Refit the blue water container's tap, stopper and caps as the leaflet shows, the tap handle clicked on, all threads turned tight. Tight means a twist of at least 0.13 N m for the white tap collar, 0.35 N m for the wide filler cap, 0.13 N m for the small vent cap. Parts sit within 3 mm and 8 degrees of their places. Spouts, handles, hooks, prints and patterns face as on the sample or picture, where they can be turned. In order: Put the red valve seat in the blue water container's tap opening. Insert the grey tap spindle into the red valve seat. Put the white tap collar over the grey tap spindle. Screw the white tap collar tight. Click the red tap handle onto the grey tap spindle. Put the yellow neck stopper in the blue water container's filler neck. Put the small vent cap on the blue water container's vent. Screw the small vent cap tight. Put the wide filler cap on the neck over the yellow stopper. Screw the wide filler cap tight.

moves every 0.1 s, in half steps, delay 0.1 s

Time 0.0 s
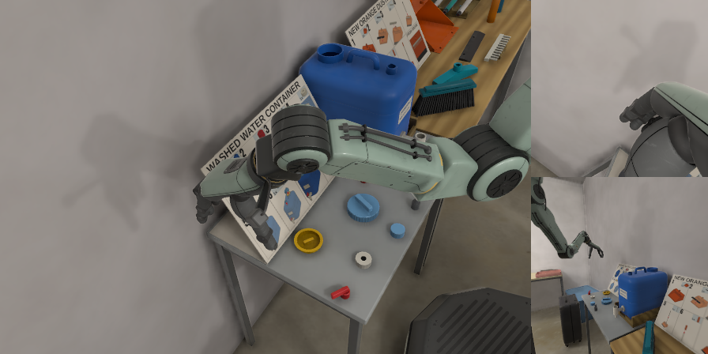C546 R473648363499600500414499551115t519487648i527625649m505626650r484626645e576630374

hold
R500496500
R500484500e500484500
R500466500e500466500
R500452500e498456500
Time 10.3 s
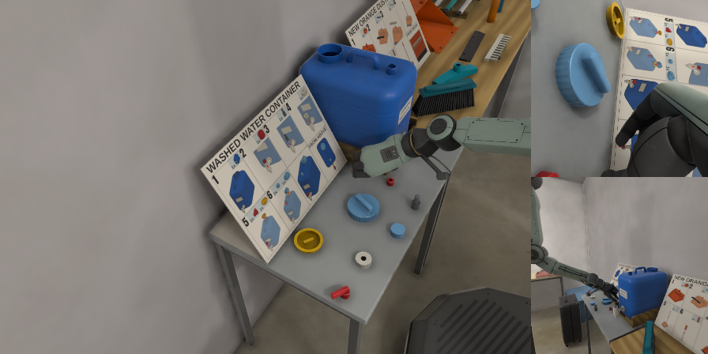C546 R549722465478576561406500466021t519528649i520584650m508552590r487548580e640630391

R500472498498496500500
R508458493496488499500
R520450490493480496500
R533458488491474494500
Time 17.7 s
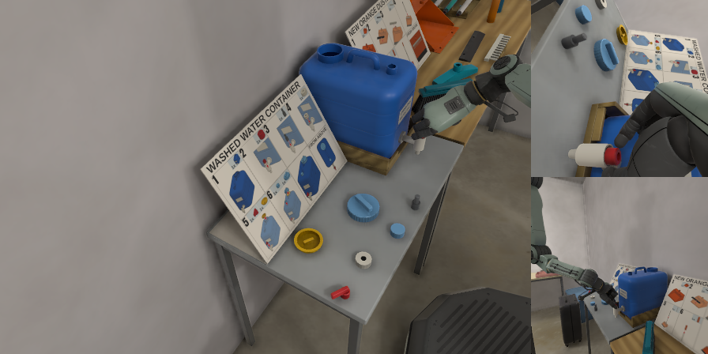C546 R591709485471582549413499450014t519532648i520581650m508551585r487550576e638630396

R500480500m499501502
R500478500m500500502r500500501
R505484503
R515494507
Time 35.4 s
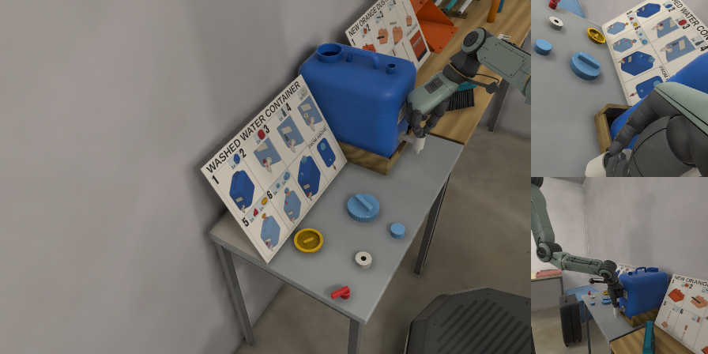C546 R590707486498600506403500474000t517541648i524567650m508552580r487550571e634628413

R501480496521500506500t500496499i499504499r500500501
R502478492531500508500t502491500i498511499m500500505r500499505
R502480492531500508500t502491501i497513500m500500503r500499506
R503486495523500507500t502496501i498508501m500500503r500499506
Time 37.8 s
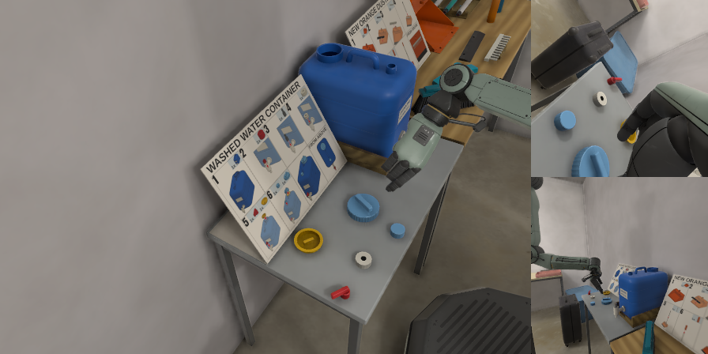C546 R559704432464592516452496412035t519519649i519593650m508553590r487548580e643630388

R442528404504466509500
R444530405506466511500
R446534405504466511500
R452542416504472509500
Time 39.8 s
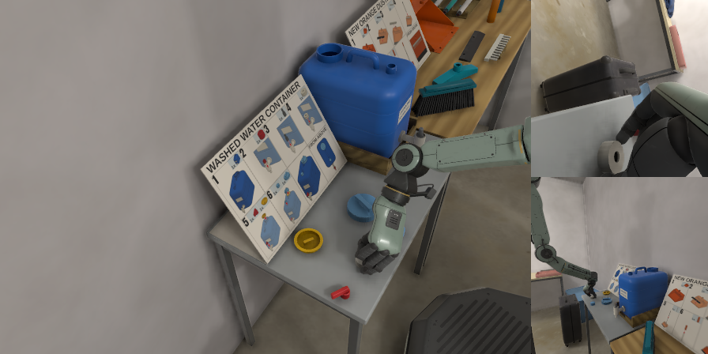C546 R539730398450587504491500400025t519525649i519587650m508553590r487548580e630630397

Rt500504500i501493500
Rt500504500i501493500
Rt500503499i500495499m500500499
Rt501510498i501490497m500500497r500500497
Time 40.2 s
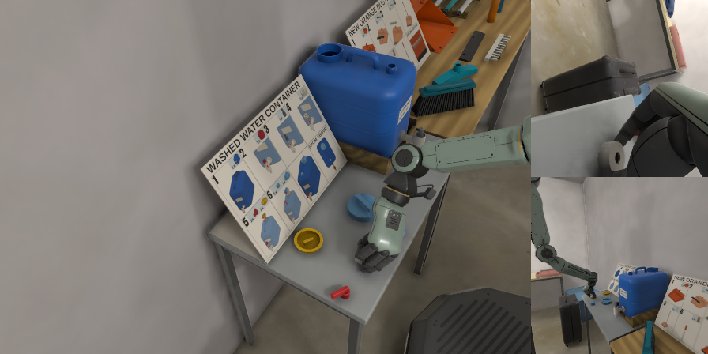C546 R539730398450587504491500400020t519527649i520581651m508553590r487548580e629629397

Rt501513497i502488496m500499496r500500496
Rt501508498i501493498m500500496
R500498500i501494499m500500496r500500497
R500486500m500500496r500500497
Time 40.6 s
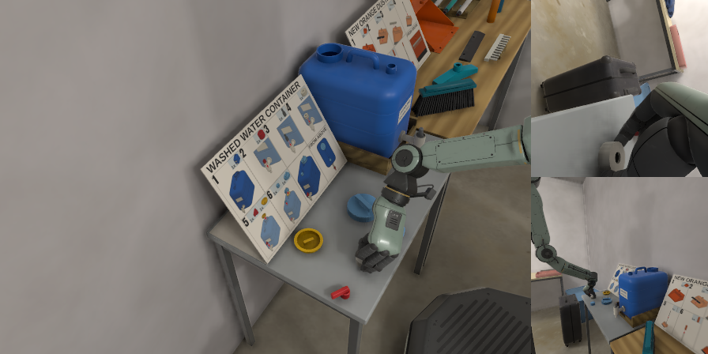C546 R539730398450587504491500400019t519528648i520580650m508553585r487549576e629630397

R502472500m500500496r500500497
R505452507t501507499m500500496r500501497
R510434519500502500500m500500496r500501497
R522426539500506500500t501508499i501491498m500500497r500501497
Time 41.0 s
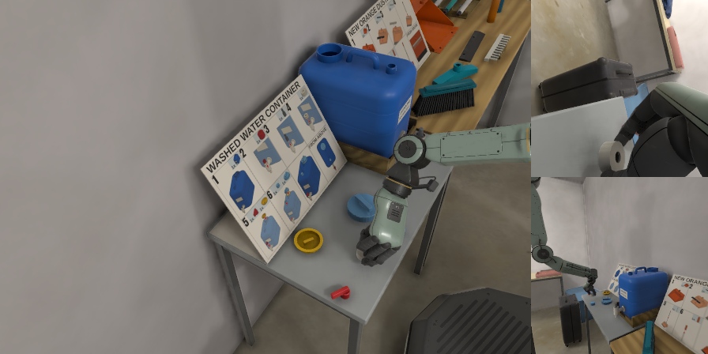C546 R539722399450587504491500400019t520528648i520581650m508553580r487549572e633630395

R534424560500510500500t501510499i501490498m500501497r500501497
R545432577498512500500t501511498i501488497
R550444586500512500500t502513497i502487497m500501498r500501498
R553454591500514500500t501515496i502486496r500501499
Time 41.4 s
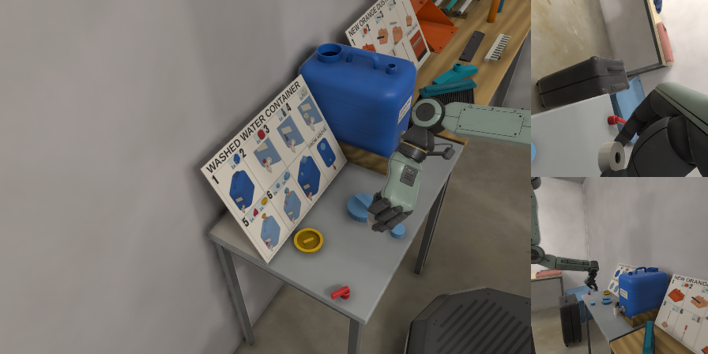C546 R548706413450586507484499401019t519528649i520580650m508554577r487550568e642630390

R554460595500514500500t502516496i503484496
R555466597500514498500i502484496
R555468597502514498500
R555472599502514498500
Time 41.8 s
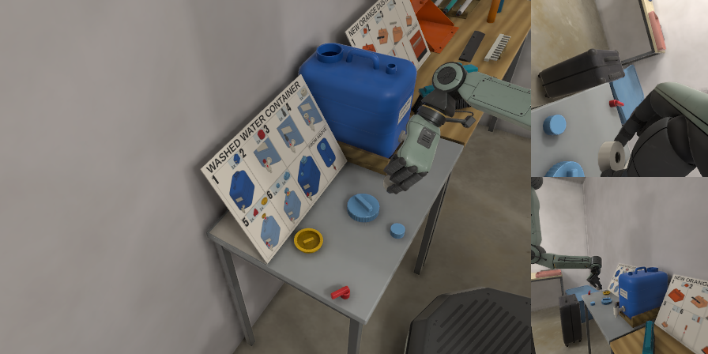C546 R562697436451586513473499404019t520529648i520580650m508554576r487551568e640630389

R555476599500514498500
R557478600500514498500
R556480602500516498500
R556486602500516498500
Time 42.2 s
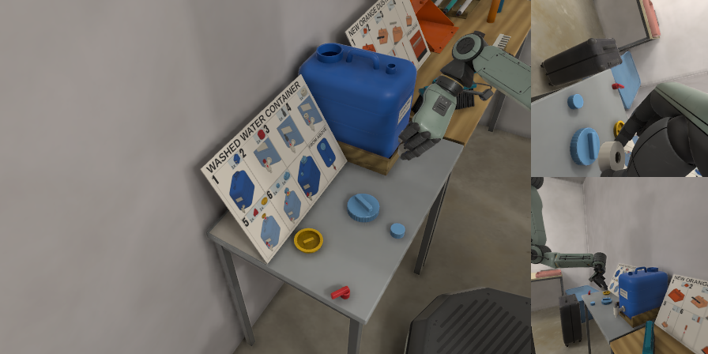C546 R573692455452586517464498407019t520529648i520580650m508554576r487551568e637630395

R559490600500514498500
R559500600502514498500
R554510595502514498500
R542526574500510498500
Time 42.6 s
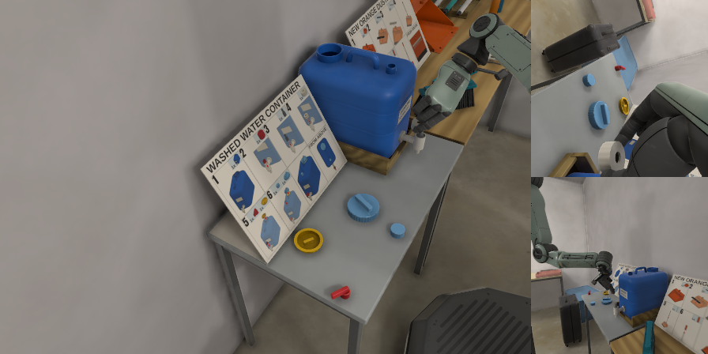C546 R586691477454586522454498411019t520529648i520580650m508554576r487551568e636629408

R527538548500508498500
R514536523
R505528507
R500516500
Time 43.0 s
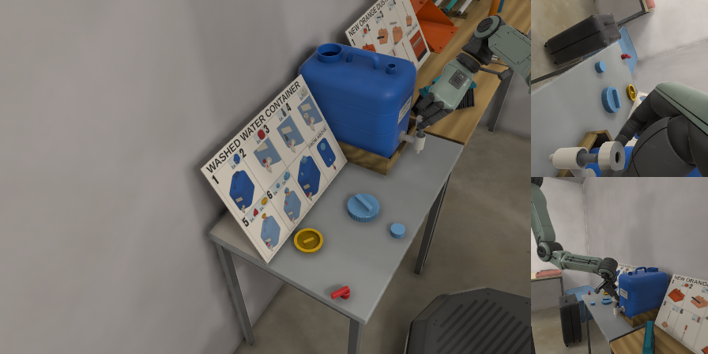C546 R591698486455586524450498413019t520529648i520580650m508554576r487551568e636627418

Rt501511498i502489497
Rt501507499i501493499
hold
R500502500
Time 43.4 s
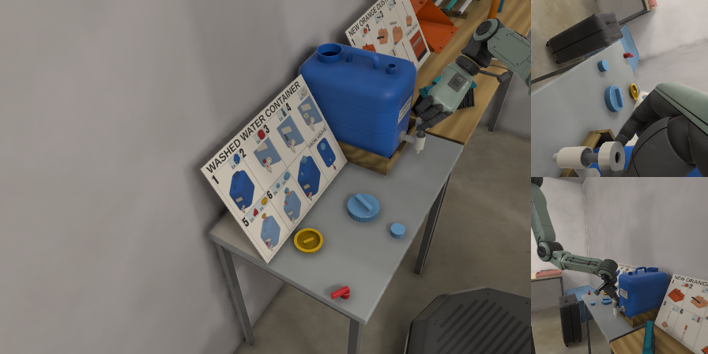C546 R591699486456586524450499413020t520528648i520581650m508554576r487551568e636627418

R502510500502500502500
R502518500
R502524500
R500526500
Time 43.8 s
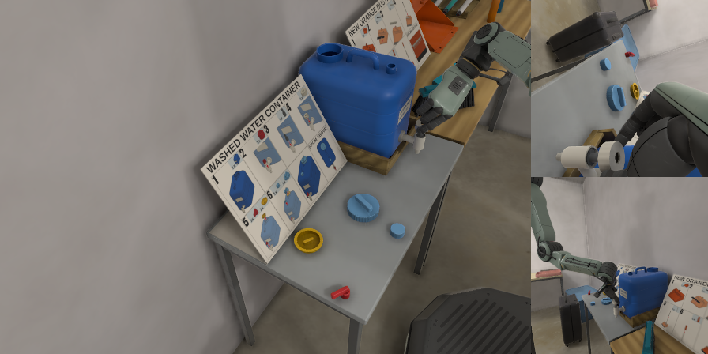C546 R591702486455586525450499413020t520528649i520581650m508554576r487551568e636627419

R498522500
R498518500
R500516500
R500516500i501493498
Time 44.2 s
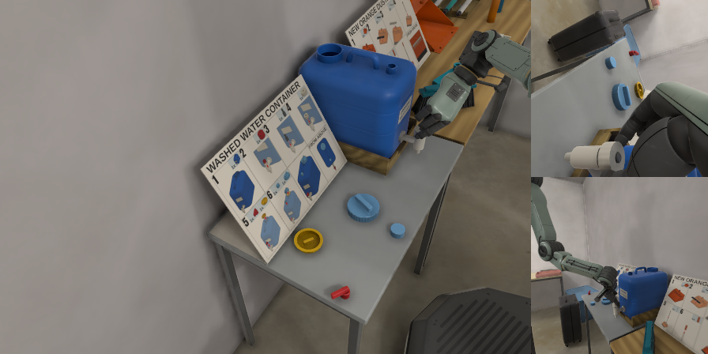C546 R591707486455586525450499413020t520528649i520581650m508554576r487551568e636626421

R500514500
R500512500
R500506500
R500502500
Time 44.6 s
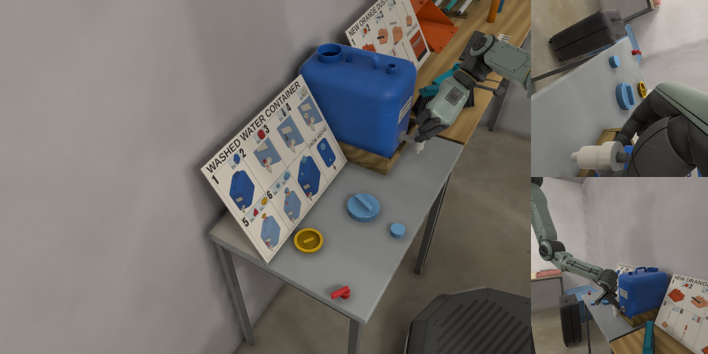C546 R591710486455586525450499413020t520528648i520581650m508554576r487551568e636626422

Rt501509498i501491498
Rt501510498i501489498
R500502500500502500500t502513498i502487497
R498502498500510500500t502514497i502485496
R498502498500520500500t502516497i503483496
R496502497500536500500
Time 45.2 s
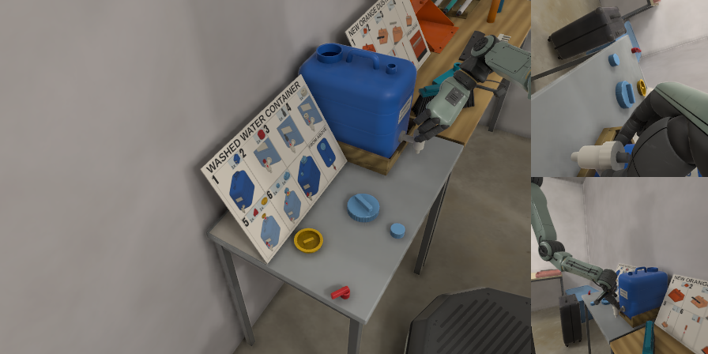C546 R591710486456586527447499415019t519529648i520580650m508554576r487551568e636626420

R495500497500552498500i502484496
R495500495500560498500
R495500497500564498500
R494500499500564500500
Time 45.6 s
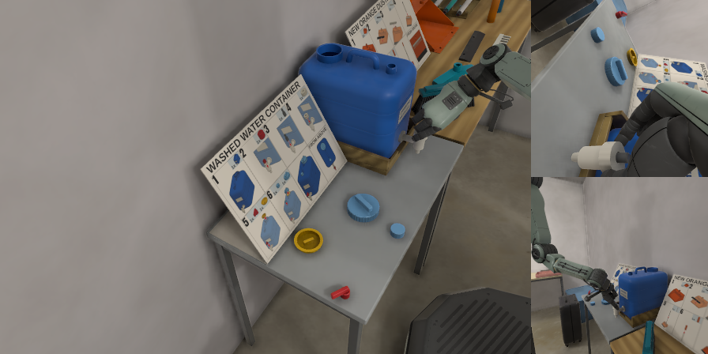C546 R591710486468586540421500438019t519529649i520580650m508554576r487551568e637629406

R494500499500562500500
R494500499500560500500
R494500499502556500500
R496500499502548500500
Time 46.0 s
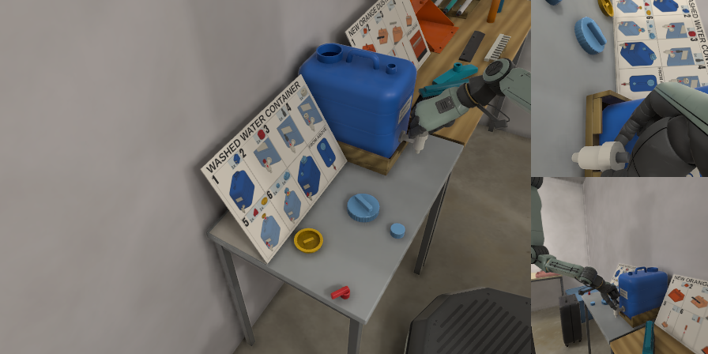C546 R590710486493587549401500486019t519529649i520580650m508554576r487551568e640630386

R496500499502540500500
R496500501502532502500
R498500502502524502500
Rt503514497i502487497
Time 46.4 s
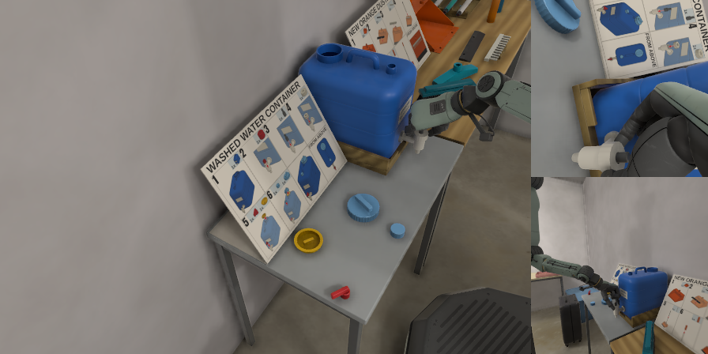C546 R590710486506587549401500512019t519529649i520580650m508554576r487551568e642629382

Rt502508498i501492498
R500500500t502507499i501494499
hold
Rt501506499i501495499
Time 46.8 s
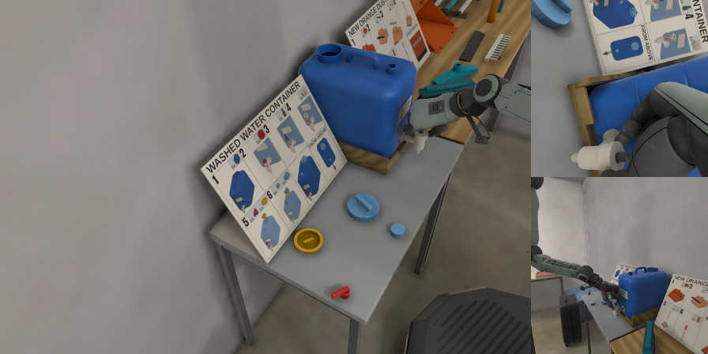C546 R590710486508587549401500517020t520528649i520581650m508554576r487551568e642629381

Rt500502500i500498500
R500500500t500499500i499500500
hold
Rt500499500i500501500
hold
Rt500497500i500503500
Rt500494500i500508500m500499504r500499503
Rt500495500m500499507r500498507
Rt500498500m500500507r500497508
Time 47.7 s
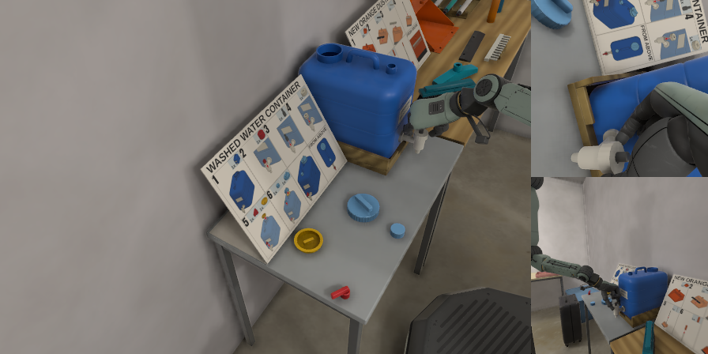C546 R590710486508587549401500517029t520522649i520588651m508553578r487550569e642629381

Rt500501500m500500507r500499507
Rm500500506r500500505
R500498500m500499505r500500503
R500488500500502500500
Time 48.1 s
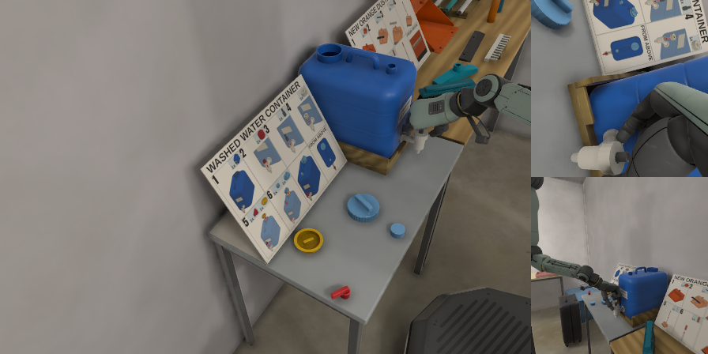C546 R590710486508587549401500517030t520522649i520590651m508553587r487549578e642629381

R502476500498502500500r500500501
R508458502493498503500m500500501
R517446506485496505500
R525448509476498509500
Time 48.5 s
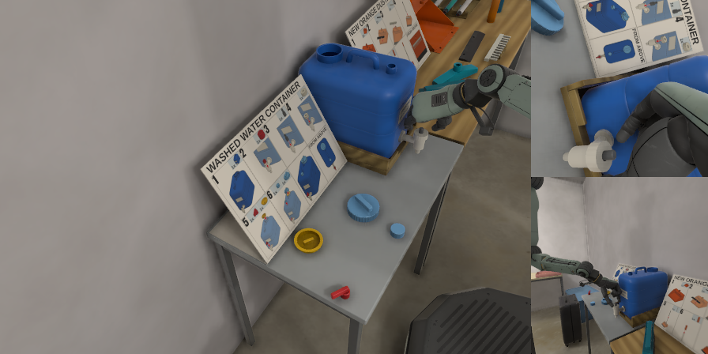C546 R591703486507588546401499516029t520522649i520590651m508552589r487549580e642629380

R531454510471500512500
R533460507464502515500
R530464504460506516500
R524472503457510518500
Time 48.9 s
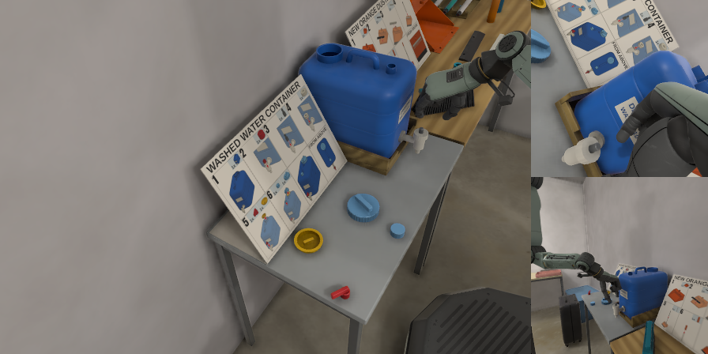C546 R598693487497597524402492518029t520522649i520590651m508552589r487549580e639630386

R516484501455512519500
R508494502457514520500
R499502504459516520500
R489514504459516520500
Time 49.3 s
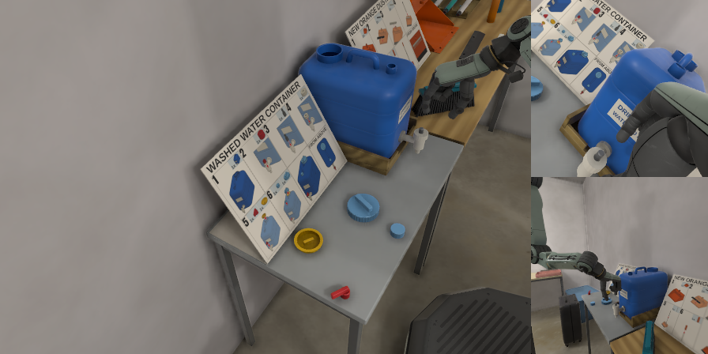C546 R600691485483598494406485531029t520522649i520590651m508552589r487549580e638630398

R482526507461516520500
R476540509466514517500
R473550513472510515500
R475558511481508510500
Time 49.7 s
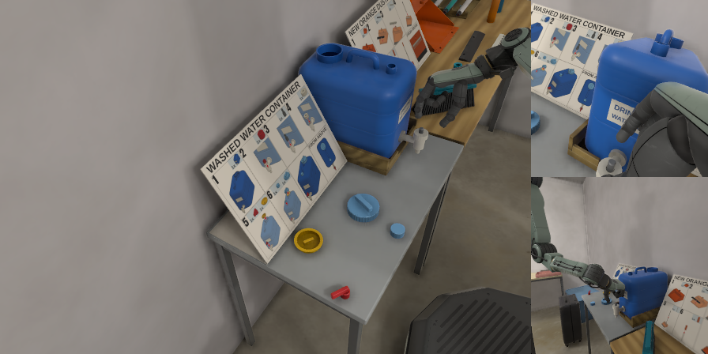C546 R595697486467589470413483545029t520522649i520590651m508552589r487549580e639628410

R481564510489506506500t500501500i500497500
R489554504t500505500i500494500
R498536502500500500500t500505500i500493500
R500520498t500505500i500493500
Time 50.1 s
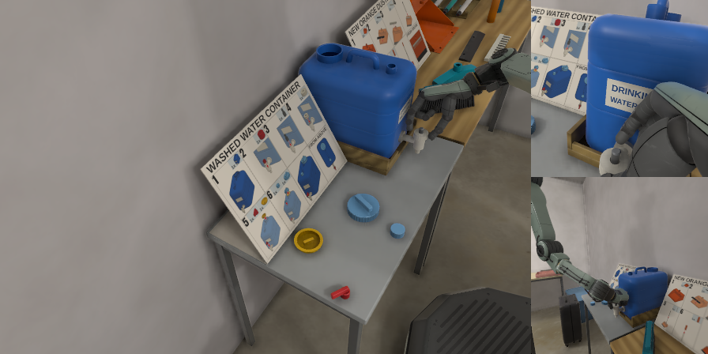C546 R591709487462585463415483549025t520525649i520586651m508552589r487549580e639626422

Rt500499500i501492500
Ri501492500
Rt500508499i501491498m500500499r500500499
R502502498498508502500t501520496i502485495m500500497r500500497
